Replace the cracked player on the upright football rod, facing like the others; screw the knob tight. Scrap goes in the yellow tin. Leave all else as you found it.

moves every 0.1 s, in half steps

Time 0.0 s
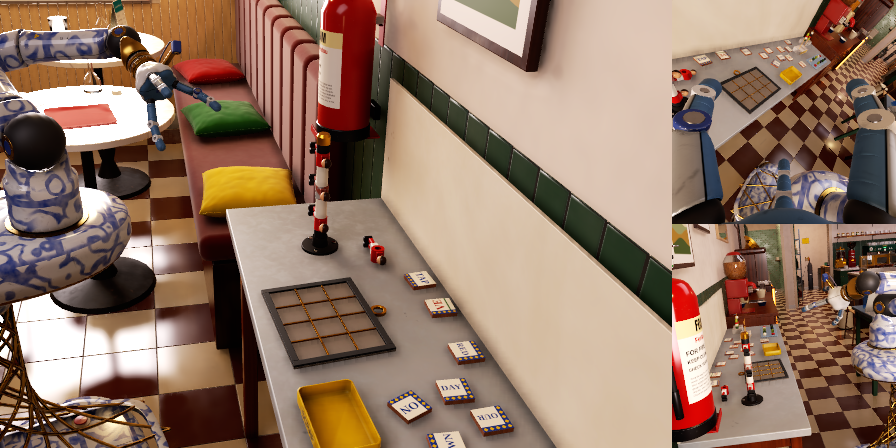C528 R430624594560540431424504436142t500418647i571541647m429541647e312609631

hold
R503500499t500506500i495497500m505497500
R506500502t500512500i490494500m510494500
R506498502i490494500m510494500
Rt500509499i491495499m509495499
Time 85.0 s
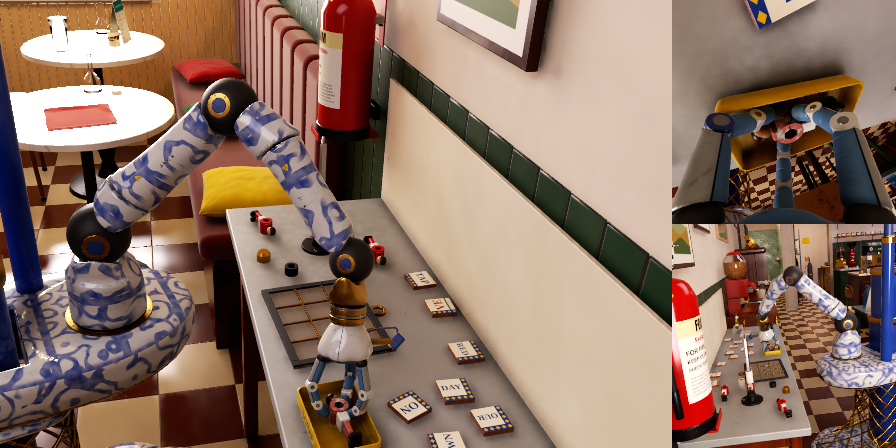C528 R514706473497594466473466410030t500479644i519508645m477513646e464597531

R500496500t500494501i506505501m495503500
R500478500t500485502i512509501m491506500
R500456500t500480502i515511501m487508500
R500438500t500483501i514509501
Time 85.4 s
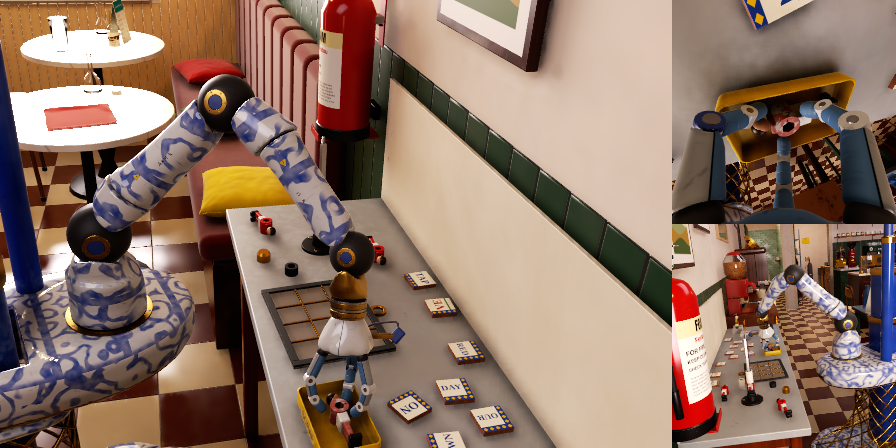C528 R514702473497594466472466410053t500466646i529516646m469518647e462595531

R501434503500498500500i509506501
R502446518501486498500m497502500
R504466537503474495500
R506482548505466493500
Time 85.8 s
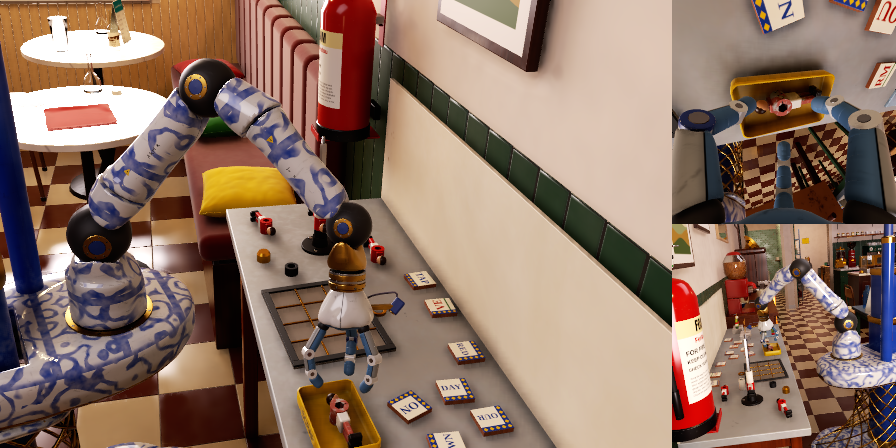C528 R515691477502594467481468407071t500456646i538521647m462522647e454588532

R507490549505464493500
R508494552505464493500
R508496552505464493500
R506496551506462495500
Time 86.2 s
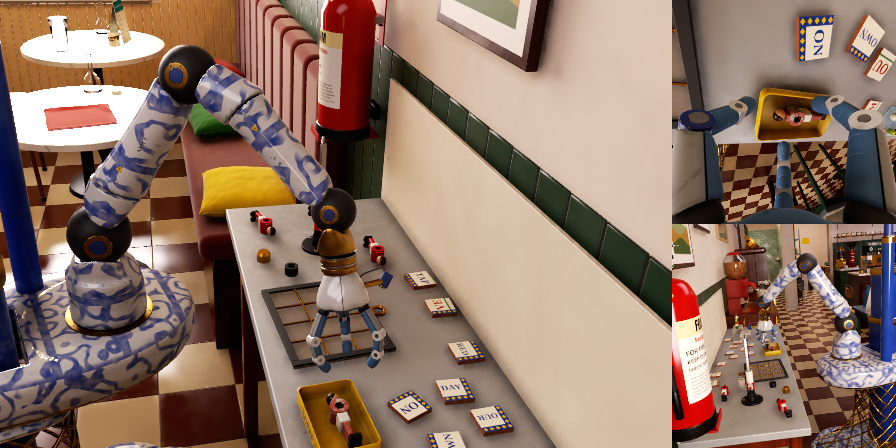C528 R517690488515595472504471404071t500456646i538521647m462522647e447583532

R506494551507462493500
R506494551506464492500
R507494549506464492500
R507496549506464495500
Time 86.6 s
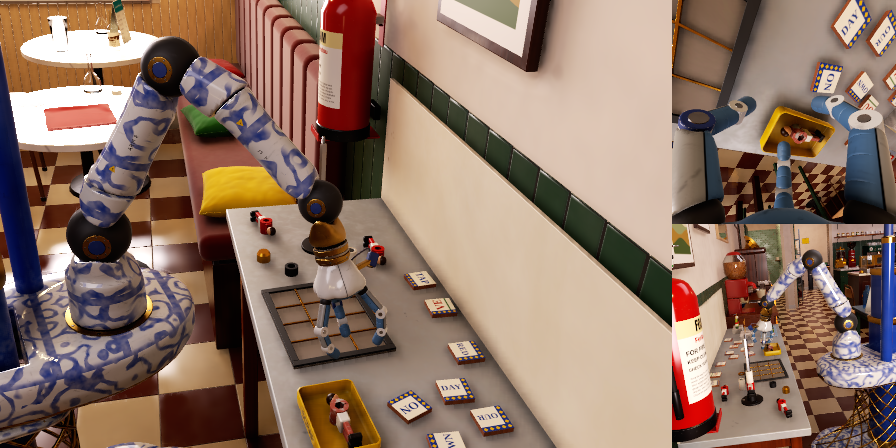C528 R519688499526595481528474408071t500456646i538521647m462522647e440580529

R507496549506464495500
R508496552505462493500
R508494552503462492500
R508494552500464493500
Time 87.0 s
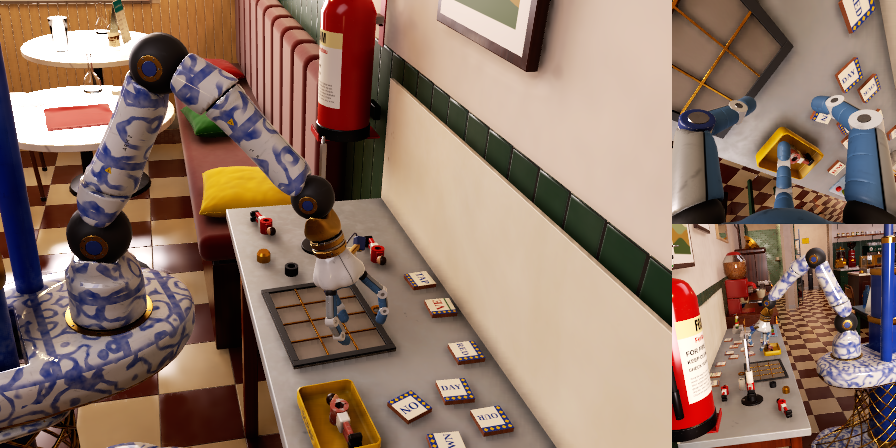C528 R520688509534594492551474418071t500456646i538521647m462522647e437578527

R507494553499464494500
R508494555495464494500
R508496555492464494500
R510496556490464493500
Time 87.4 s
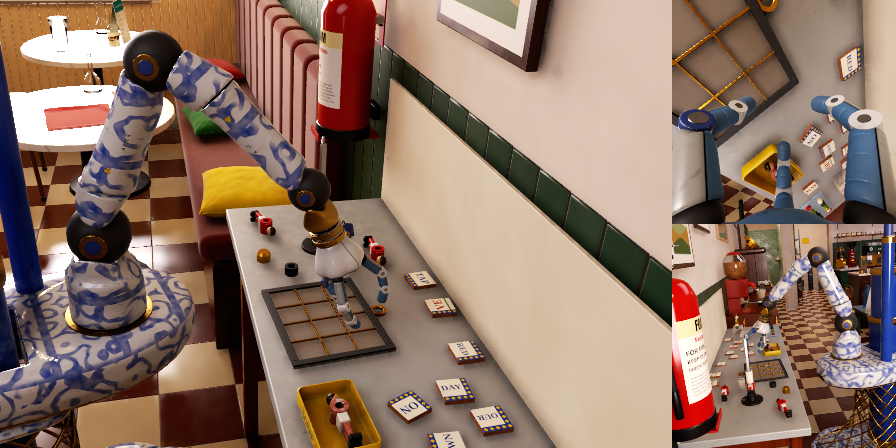C528 R522686521539592498569469435071t500456646i538521647m462522647e435578527

R508496555490464493500
R508496555489464495500
R508496555491464496500
R509498557490464498500
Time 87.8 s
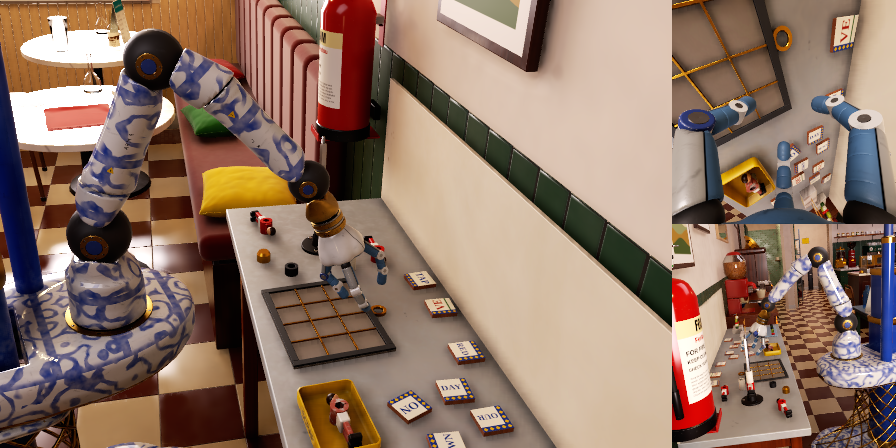C528 R524686533543590502582462458071t500456646i538521647m462522647e435577529

R508500555490464498500
R510502556490464498500
R510504556488464499500
R510506556487464501500
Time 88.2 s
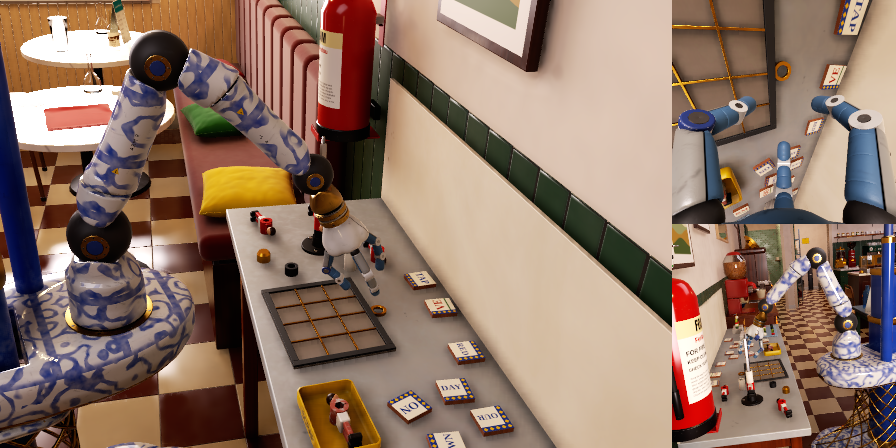C528 R526686544543590505589458484071t500456646i538521647m462522647e437578531

R510508556487464501500
R510508556487464501500
R510508556487466501500
R508508555488466504500
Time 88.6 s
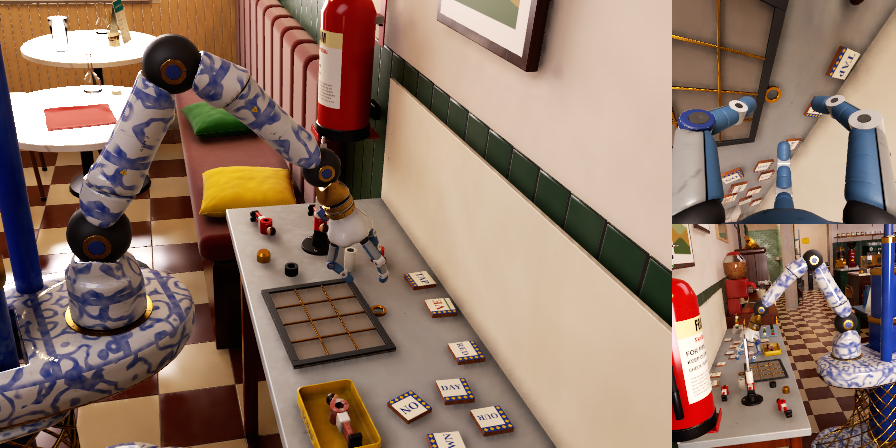C528 R528688556541591507590459511071t500456646i538521647m462522647e441581534

R508508555488464504500
R510510553491464503500
R511508554493464503500
R510508553495462504500
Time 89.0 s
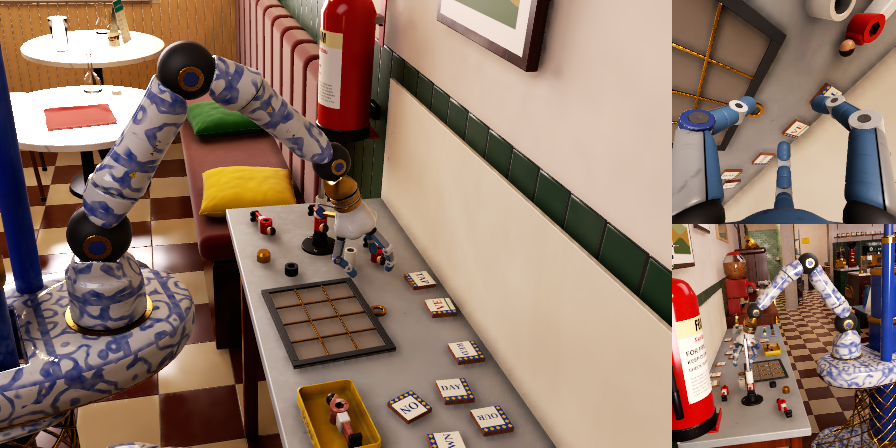C528 R530690567536593510585463537071t500456646i538521647m462522647e446584536

R510508553497462505500
R510510553498462506500
R511510551498464506500
R510508553498462506500
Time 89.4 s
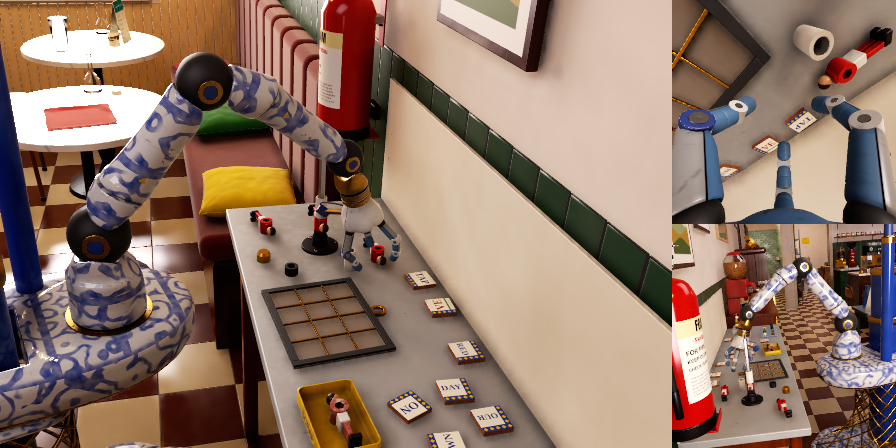C528 R532692578528594517573468560071t500456646i538521647m462522647e454588536

R510508553498462506500
R510508553498462506500
R510510553498464506500
R511508554498464506500
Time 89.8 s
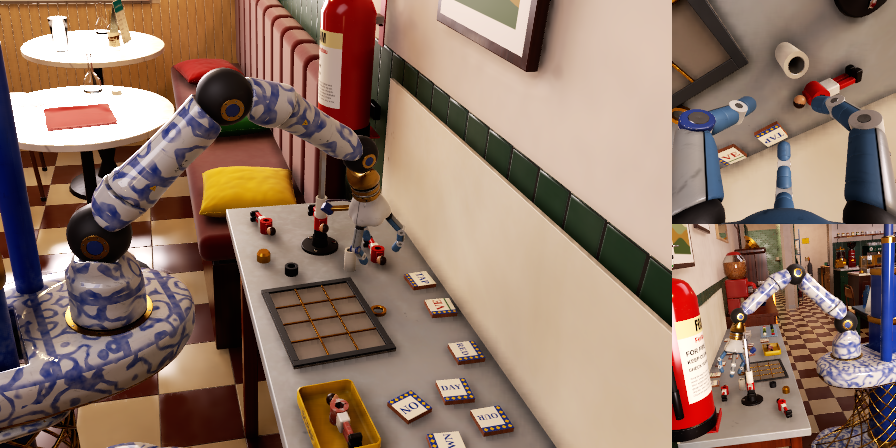C528 R534693590518596521556472578071t500456646i538521647m462522647e462595537

R510508553499464504500e541544507
R509508550499464504500
R510508546499466504500
R507508539499474504500
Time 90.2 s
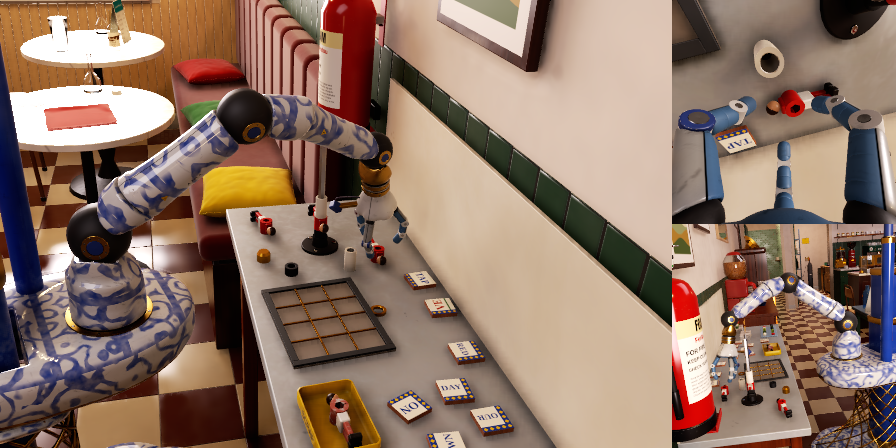C528 R536695600509597524535475590071t500456646i538521647m462522647e470605540

R505506528499482502500
R504502512499490502500
hold
hold
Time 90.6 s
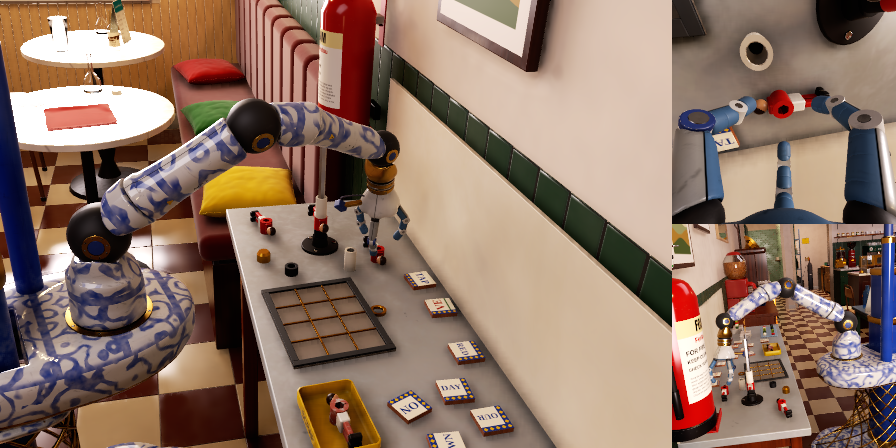C528 R536696604505597523527476593071t500456646i538521647m462522647e472609542

hold
hold
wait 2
R498512506t500505500i495497500m505497500
R497526508t500511500i490495500m510494500
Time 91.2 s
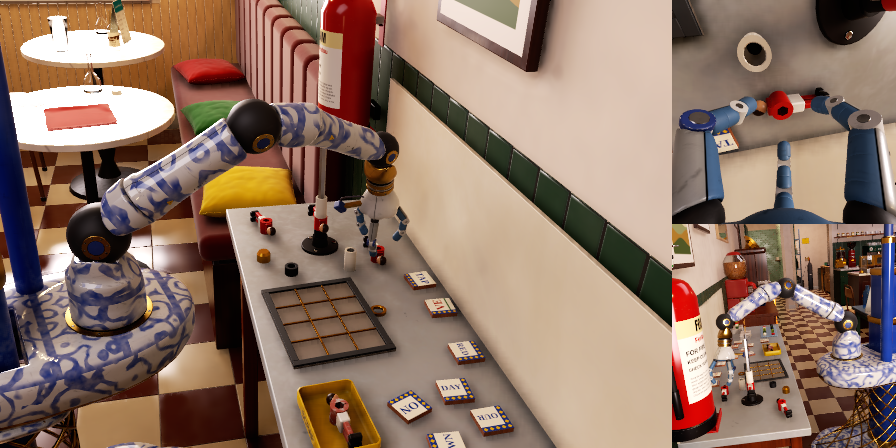C528 R536698605505597524527476593067t500458646i536520647m464521647e472609542

R498538506t500512500i489494500m510494500
R499540502t500512500i489494500m511494500
R500536500t500512500i489494500m511494500
R500526500t500512500i489494500m511494500
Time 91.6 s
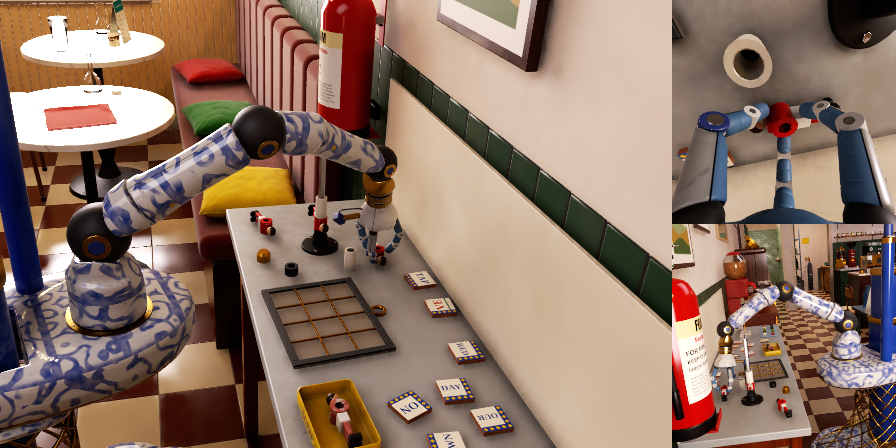C528 R536705605505597524527476593037t500474647i523513647m477513647e474612543

R500514500t500504500i497499499m503499499
Rt500502498i494497497m506497497
Rt500505496i490495494m511493494
Rt500508496i487493494m514491494
